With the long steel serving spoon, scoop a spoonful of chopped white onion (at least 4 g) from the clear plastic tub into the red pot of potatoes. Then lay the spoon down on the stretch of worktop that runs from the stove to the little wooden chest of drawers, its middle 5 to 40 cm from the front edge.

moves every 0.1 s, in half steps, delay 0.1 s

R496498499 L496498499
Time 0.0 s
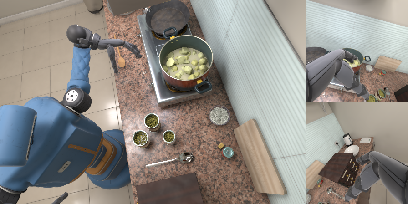C569 R408671217570560540533522408096t517487622i529606624m506607625r482607621e339665156 L451667359543566439420497440096t517513622i529394624m506393625r482393621e378696412

hold
Lr501511502
L498496501r504542495
Lr505563468
Lr504552450
Lr501525456
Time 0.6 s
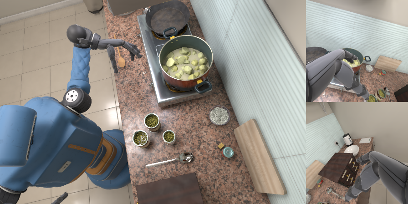C569 R408671217570560540533522408096t517487622i529606624m506607625r482607621e339665156 L451667359543566439420497440096t517513622i529394624m506393625r486436615e378696412

L496498499
Lr500501493
Lr500499495
L502494499501502496500t500494502i499506501m500506500r500499496
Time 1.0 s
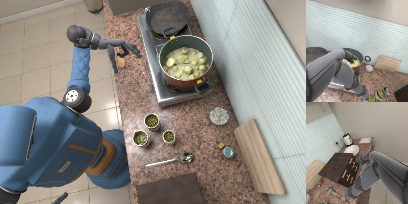C569 R408671217570560540533522408096t517487622i529606624m506607625r482607621e339665156 L451667359543566439420497440096t517513622i529394624m506393625r487461571e378696412

L510486499501502491500t500489502i499511501m500512500
L526476496501506485500t500488502i499511501m500512500
L541464491503510476500t500488500i499512500m500512500
L559452487506512467500t500490500i499512500m500512500
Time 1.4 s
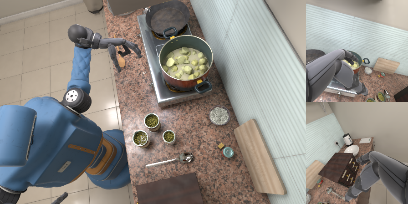C569 R408671217570560540533522408096t517487622i529606624m506607625r482607621e339665156 L454665358546564438418503442083t517503624i528405625m506403625r487460567e380696412

L574442482509514455500t500491500i499511500m500512500
L579436478511514450500t500489500i499511500m500512500
L578432475514514447500t500490500i499511500m500512500
L574432468516512446500t500491500i499512500m500512500
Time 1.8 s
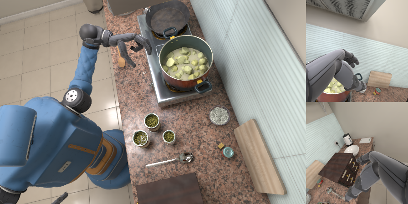C569 R408671217570560540533522408096t517487622i529606624m506607625r482607621e339665156 L470653355557553437418532452057t517491624i527418625m506418625r487460567e391697412

L568436463520512445500t500491500i499512500m500512500
L558440458522510445500t500491500i499512500m500512500
L548444453523508446500t500490500i499506500m500505500
L540450447525506448500t500489500i500505500m500505500
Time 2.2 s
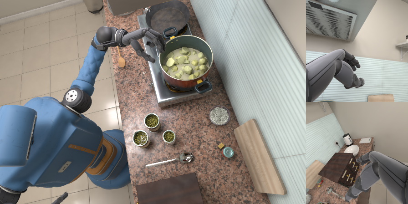C569 R408671217570560540533522408096t517487622i529606624m506607625r482607621e339665156 L487639347569537438434568467030t517480624i525433625m506433625r487460567e404697409

L534452443527506447500t500490497i499507498m500506498r500500499
L526458439528506449500t500498500i500502500m500503500
L520464432528504451500t500498500i500501500m500501500
L513468429530504450500t501489497i500504498m500504498r500500498
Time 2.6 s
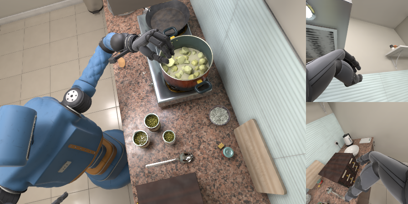C569 R408671217570560540533522408096t517487622i529606624m506607625r482607621e339665156 L496629335577522440464592487012t517469623i525440624m506439624r487459566e415695405

L506474427530504450500t500499500i500499500m500499500r500500501
L501480424530504450500r500500501
L496484422531504452500t499505502
L489490420531506452500
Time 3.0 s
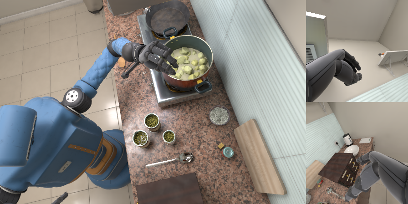C569 R408671217570560540533522408096t517487622i529606624m506607625r482607621e339665156 L499623319581506442500599511010t517466623i525440624m506439624r487460566e427695398

L484496419531506452500
L483500428526506458500
L483502442520504466500
L485506452519504473500
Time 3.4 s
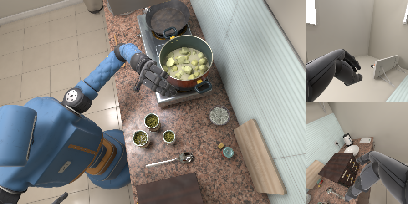C569 R408671217570560540533522408096t517487622i529606624m506607625r482607621e339665156 L497622302578492438534589532014t517468624i525438625m506438624r487459567e436694391

L485508452519504473500
L480514439524506465500
L477526423531508458500
L472530421532510456500
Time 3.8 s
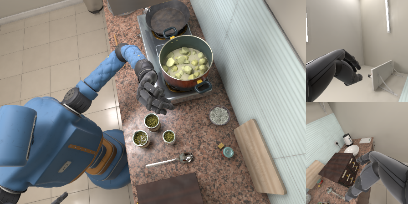C569 R408671217570560540533522408096t517487622i529606624m506607625r482607621e339665156 L494625290574485434554572544014t517468624i525438625m506438624r487459567e439689388

L471538423534510455500
L470542428533512453500
L469548430531512454500
L470554434532512456500
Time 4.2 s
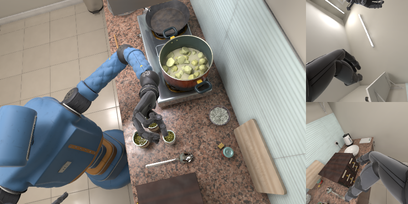C569 R408671217570560540533522408096t517487622i529606624m506607625r482607621e339665156 L488633273562479424577536552014t517468624i525438625m506438624r487459567e444684381

L472556440534514457500e516470465
L474560445534516457500e514466464
L474562452534516457500e514472464
L478568457535516459500
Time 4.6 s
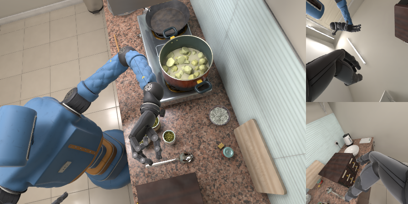C569 R408671217570560540533522408096t517487622i529606624m506607625r482607621e339665156 L482646259546482413588495548014t517468624i525438625m506438624r487459567e447678374

L481570462535516459500
L486570471535518459500
L488570477538518460500
L491570484538518462500
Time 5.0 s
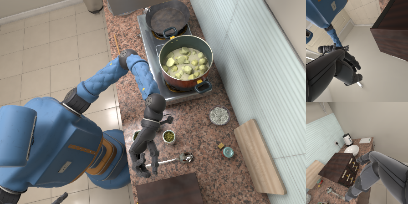C569 R408671217570560540533522408096t517487622i529606624m506607625r482607621e339665156 L478663250530494405585457530014t517468624i525438625m506438624r487459567e450674367

L492570490538520462500
L499568496539520464500e504472461
L503566503539520466500e502468460
L508562510541520466500
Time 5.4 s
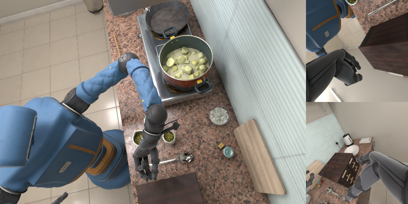C569 R408671217570560540533522408096t517487622i529606624m506607625r482607621e339665156 L477680248517516403571430501014t517468624i525438625m506438624r487459567e451669359

L511558515544518467500
L516552522544518469500
L518548528545518471500
L522542535545518471500
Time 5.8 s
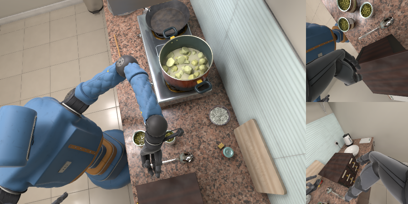C569 R408671217570560540533522408096t517487622i529606624m506607625r482607621e339665156 L480694251510543410550420467014t517468624i525438625m506438624r487459567e451663351

L525534538546518473500
L526526542546516474500
L526520542544514475500e490472461
L523512539539510479500
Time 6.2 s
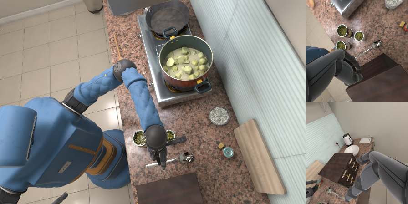C569 R408671217570560540533522408096t517487622i529606624m506607625r482607621e339665156 L486703261510570429527429435014t517468624i525438625m506438624r487459567e451659344

L517508532532508483500
L511506522522506489500
L506504513513504494500
L501500508507502496500
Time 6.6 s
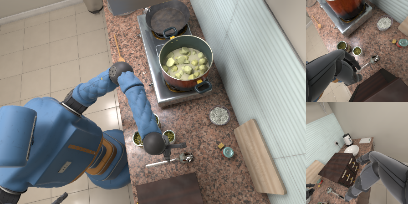C569 R408671217570560540533522408096t517487622i529606624m506607625r482607621e339665156 L490707268515583447514445418014t517468624i525438625m506438624r487459567e449655339

L497498503
hold
hold
hold
